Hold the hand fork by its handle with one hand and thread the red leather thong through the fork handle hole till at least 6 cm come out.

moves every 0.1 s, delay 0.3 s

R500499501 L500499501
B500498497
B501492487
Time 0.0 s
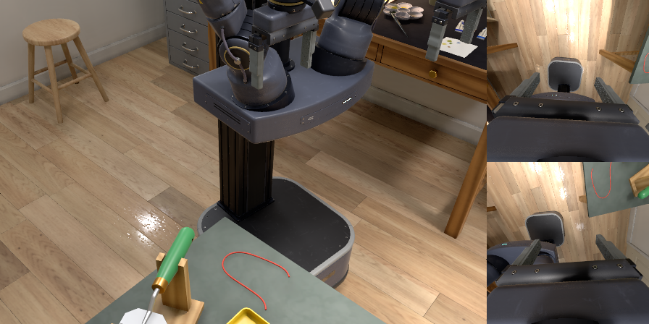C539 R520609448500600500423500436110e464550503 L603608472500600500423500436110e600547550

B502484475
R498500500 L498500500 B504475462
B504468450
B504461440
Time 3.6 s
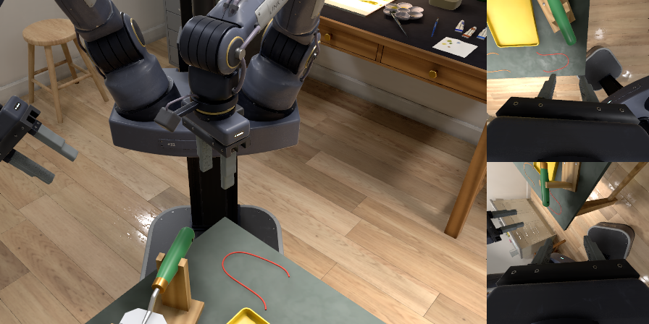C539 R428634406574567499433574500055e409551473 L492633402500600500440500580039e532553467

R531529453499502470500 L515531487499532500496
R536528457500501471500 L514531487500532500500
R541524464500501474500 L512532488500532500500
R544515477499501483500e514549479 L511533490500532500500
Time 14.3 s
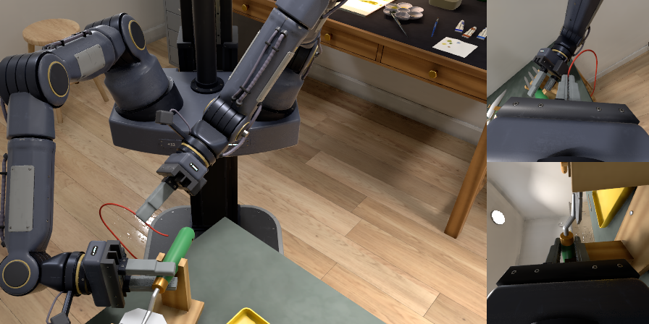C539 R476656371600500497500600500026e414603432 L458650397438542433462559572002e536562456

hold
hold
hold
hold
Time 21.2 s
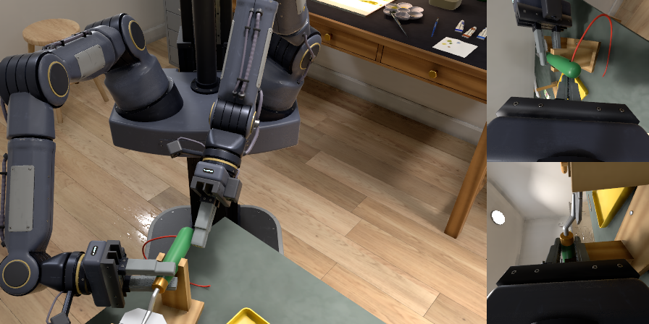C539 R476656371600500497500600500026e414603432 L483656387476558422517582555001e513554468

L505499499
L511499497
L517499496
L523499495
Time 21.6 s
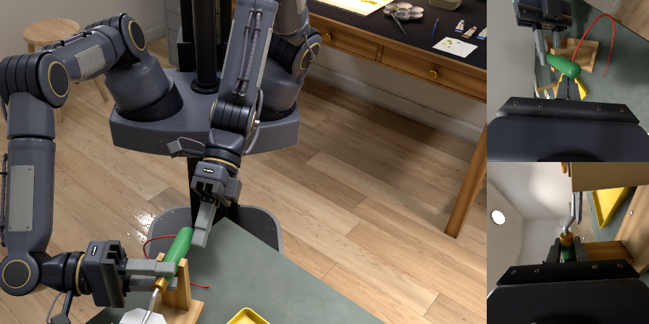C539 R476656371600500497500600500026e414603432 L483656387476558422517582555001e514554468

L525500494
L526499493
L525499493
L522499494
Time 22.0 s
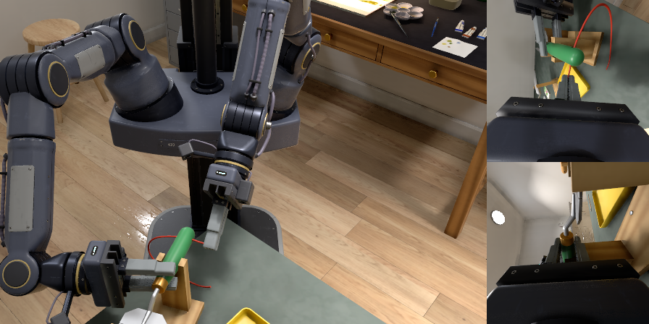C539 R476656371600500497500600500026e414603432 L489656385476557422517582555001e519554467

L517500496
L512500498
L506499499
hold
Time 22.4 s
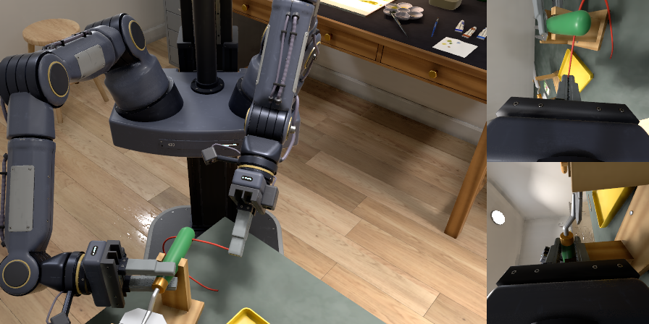C539 R476656371600500497500600500026e414603432 L500656382476557422517582555001e529555465

hold
hold
R500500501500500500521 L500499501500500500521
hold
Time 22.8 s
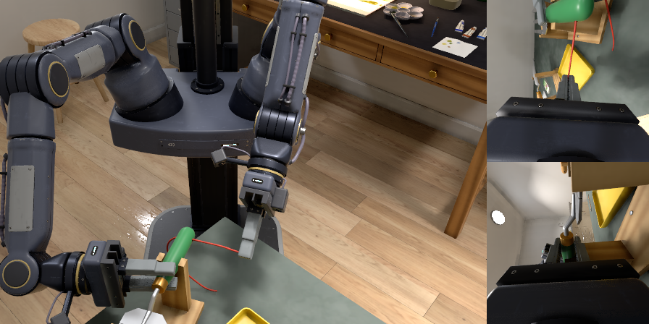C539 R476656371600500497500600500026e414603432 L503656381476557422517582555001e532555465

hold
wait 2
R500498501
R497498501500500500508 L502497505500500500508
R492499502 L505492511
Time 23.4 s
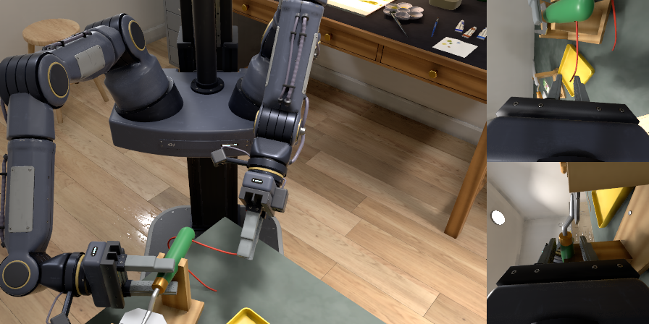C539 R476656371600500497500600500047e414603432 L503656381476558422517582555022e532555465

R484499502 L510484516
R474499502 L513474520
R466499502 L514468519
R463499502 L512465515
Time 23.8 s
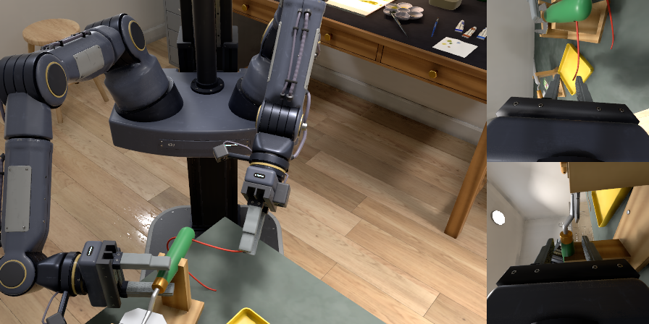C539 R473656371600500497500600500055e414603432 L504654384476558422517582555030e533554467

R466499502e488505502 L510468509500500500503
R473499501 L507474506
R482499501 L505482504
L502491503
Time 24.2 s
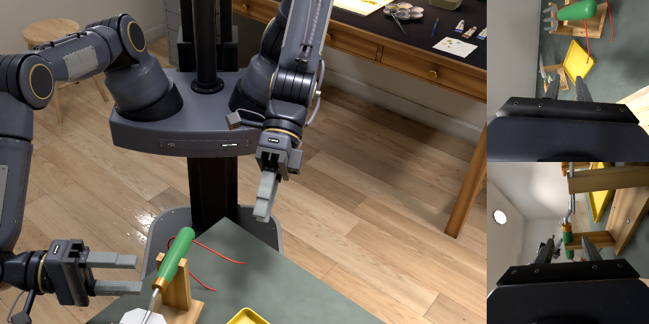C539 R460656372600500497500600500055e407604433 L509641390476557422517582555030e540547481

R498499501
hold
hold
hold
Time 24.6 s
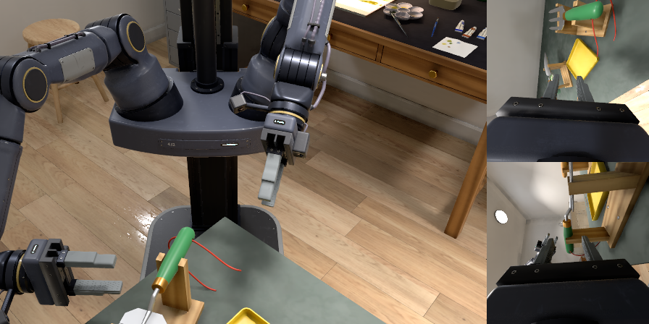C539 R453656372600500497500600500055e404605434 L511635392476558422517582555033e543544488

hold
hold
hold
hold
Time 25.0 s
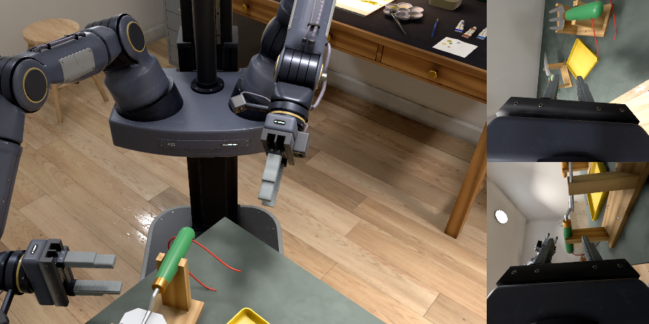C539 R453656372600500497500600500055e404606434 L511635392476558422517582555033e543544488

hold
hold
hold
hold
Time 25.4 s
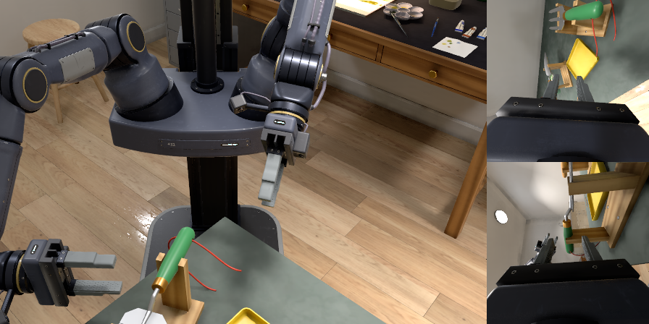C539 R453656372600500497500600500055e404606434 L511635392476558422517582555033e543544488

hold
hold
hold
hold
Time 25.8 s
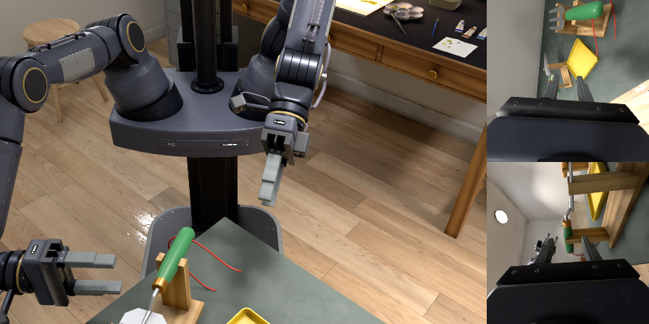C539 R453656372600500497500600500055e404606434 L511635392476558422517582555033e543544488

hold
hold
hold
hold
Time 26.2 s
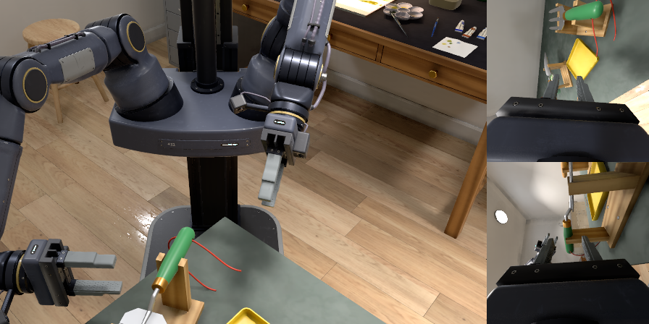C539 R453656372600500497500600500055e404606434 L511635392476558422517582555033e543544488

done
